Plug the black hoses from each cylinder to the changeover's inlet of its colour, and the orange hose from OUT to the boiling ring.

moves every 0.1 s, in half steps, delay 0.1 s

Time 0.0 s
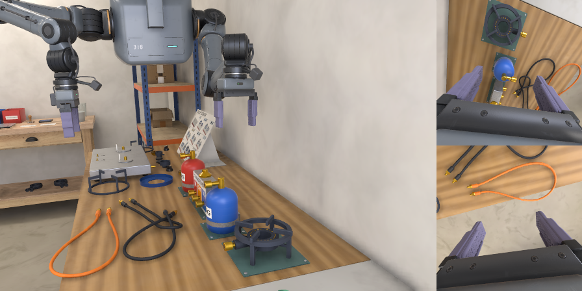C513 R387548520501600499521499402094e325450549 L510544504498600494409495459094e496518591

hold
B499498502
B498494509
B496489517
B494482526
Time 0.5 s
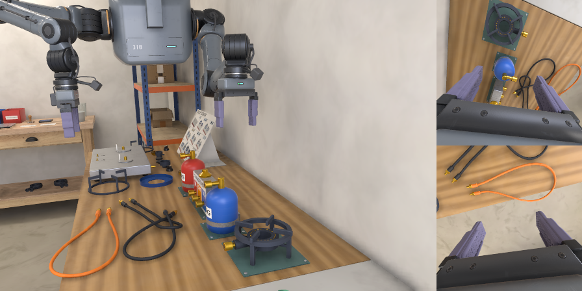C513 R387548520501600499523499403094e325450548 L510544505498600493410495458094e495518591

B492476534
B491471542
B489466550
B488462557
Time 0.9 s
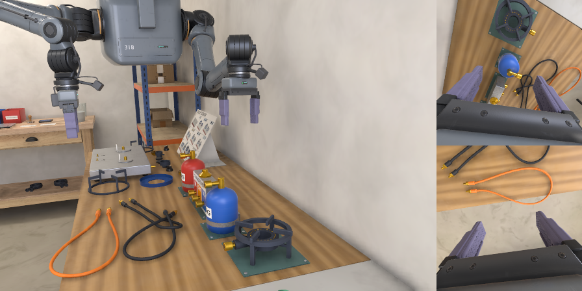C513 R390548515501600499534499406094e325450537 L514544515499600493415495448094e490518598

B487458562
B486454567
B485450572
B485448575
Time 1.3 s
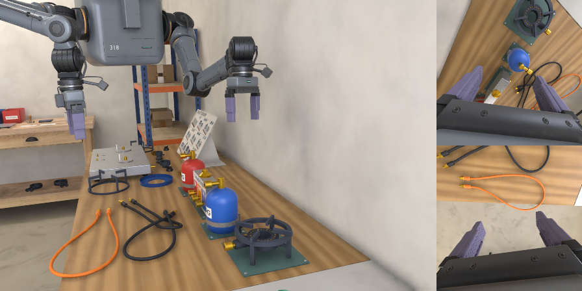C513 R395548509501600500552499414094e327450518 L517544533500600493427495432094e478518609

B485446578
B484445580
B484444581
B484444581
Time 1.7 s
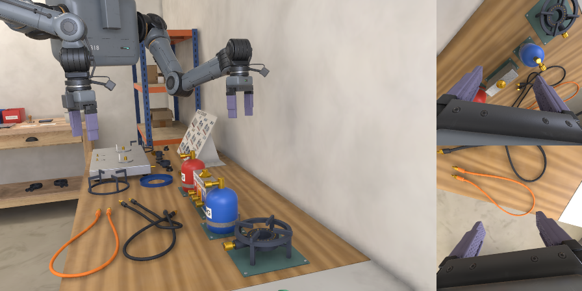C513 R404548502501600500571499429094e335450496 L516544555502600493445495416094e460518619

B484445580
B484446578
B485448575
B486451572
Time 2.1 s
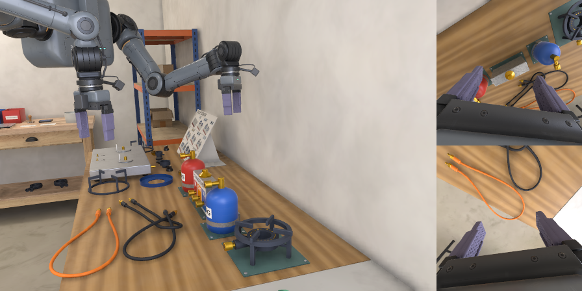C513 R413548498501600500586499448094e349450475 L510544576503600494467495406094e440518625

B487454567
B487458562
B488462556
B489467549
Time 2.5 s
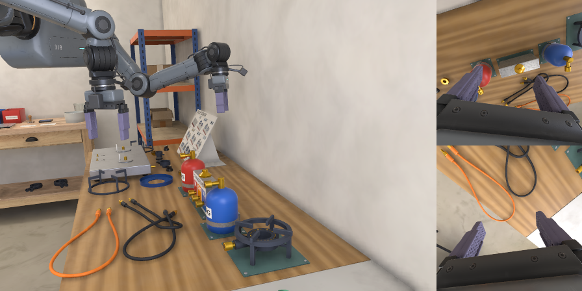C513 R422548496501600500594499467094e364450460 L501544592504600494487495401094e422518626

B491472541
B492477534
B494482526
B496488517
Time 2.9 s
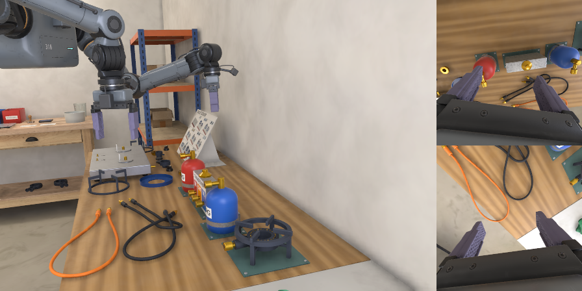C513 R428548496501600500598499479094e377450452 L494544602505600495500495400094e409518625

B498494508
hold
hold
hold
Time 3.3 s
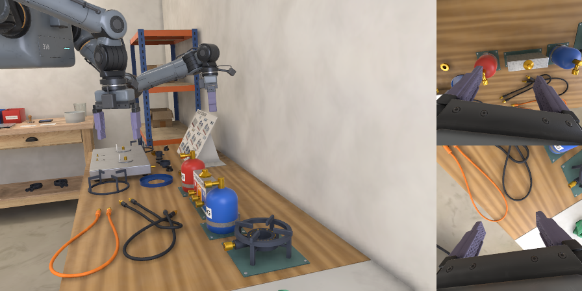C513 R429548496501600500598499481094e378450451 L493544602505600495501495400094e408518624

hold
R506504515506498499460 L505504528502496495500
R513510529513496499460 L511508556503492492500
R517514545520492500460 L511508576506492489500
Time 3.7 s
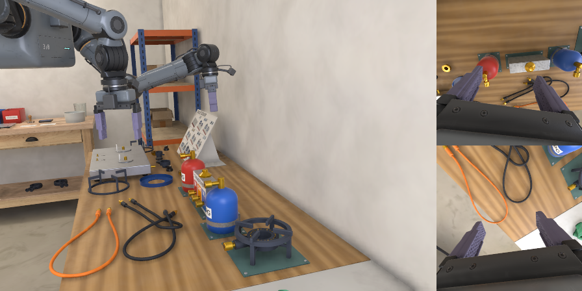C513 R430549498501600504598499482094e378450451 L494544606508600496503496400094e407519625

R522516551523490499500 L512506584508490488500
R525518559528490499460 L511504593509490485500
R527520564532490499460 L509502598509490485500
R527520569532488499463 L505496604511490485500
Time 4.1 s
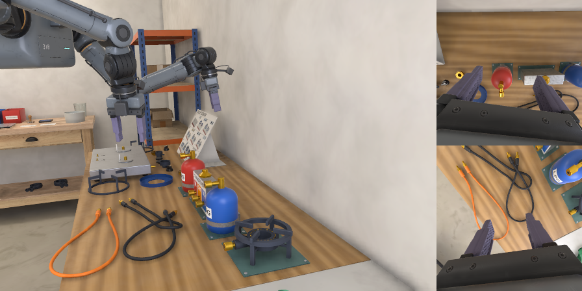C513 R435552510501597522599502489054e381454452 L496545626518598503510501401094e405523635

R526520567532488499500 L502490608514492481500
R529518568533488497500 L499484609516494480500
R526518567533488497500e522526517 L496480608517494480500
R526516565532488499500 L495472605519494479500
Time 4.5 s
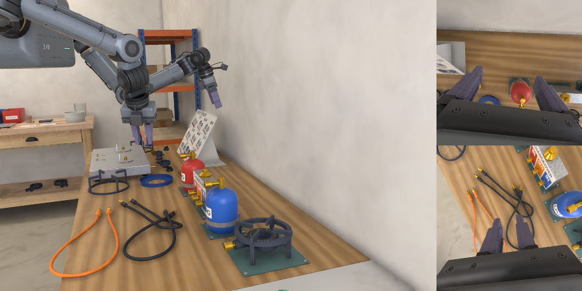C513 R441557525498589546600502499023e386460455 L497543649531594514517510402094e401528648

R525516563532488499500 L490464600519496479500
R524516555528490499500 L486456595522500480500
R520512546523492499500 L483454588522502480500
R516508537517494499500 L483448577524504481500
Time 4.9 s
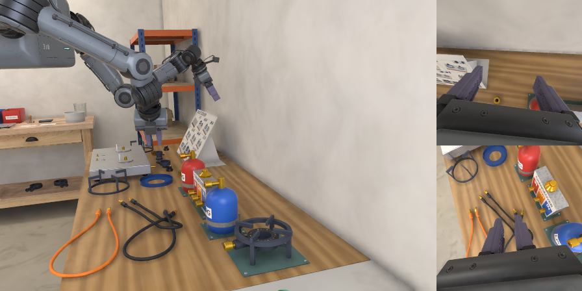C513 R446560538494577564600501508023e392467460 L494534671545584529521522405094e394531663

R509508527511496500500 L483444566524504481500
R505504513 L482440555523506482500e463490570
R502502504502500499500 L480440545523510483500e463488566
L480442535524512485500e467486560
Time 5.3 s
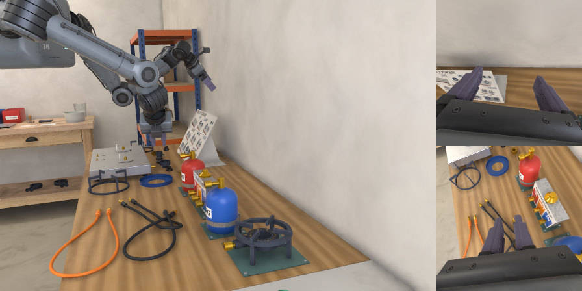C513 R448561543492572569599500511023e395470463 L490522685558571541521535409094e386530678

L481442526524512485500e472482556
L480444515522512486500e474480552
L482448508520512487500e475478548
L483454501518512490500e477480543
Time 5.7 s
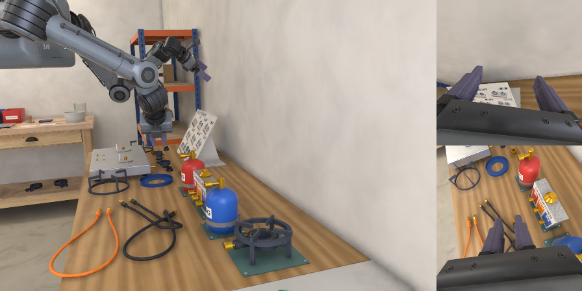C513 R448562543493572569599500511023e395471463 L486509690569556546517549415094e380526691

L485458496518512492500e481480536
L486464493517512493500e483482531
L488470492513510495500e487484525
L493482494507506495500e493488514
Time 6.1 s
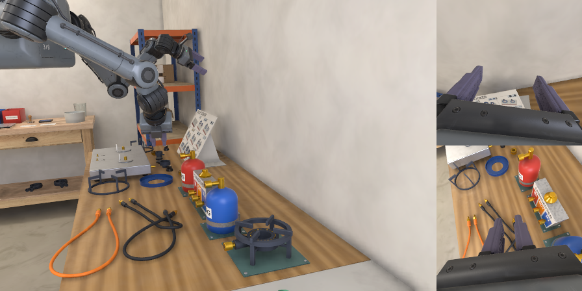C513 R448562543493572569599500510023e395471463 L482500689576545546513559420094e375522699

R500500500 Le498494505
hold
hold
L500502500
R500504500 L500506500e499506498
